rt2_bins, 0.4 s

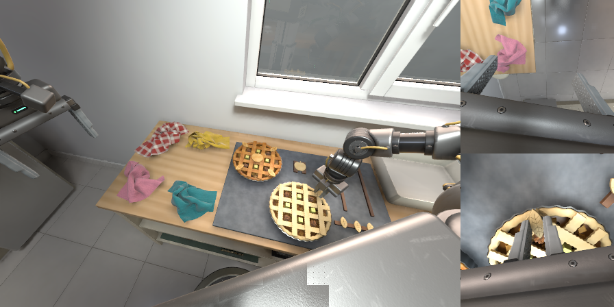R 348 -474 71, 0 0 -100, -96 -28 0, 18. L 437 239 469, 1 0 -100, -70 71 0, 110. Base. Head -16 50. Camera 124 -22 732, 62 -18 -77, -28 -96 0

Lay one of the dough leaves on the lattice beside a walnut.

0 128 128 126 128 128 128 187 128 128 128 128 128 128 0 128 128 128 128 128
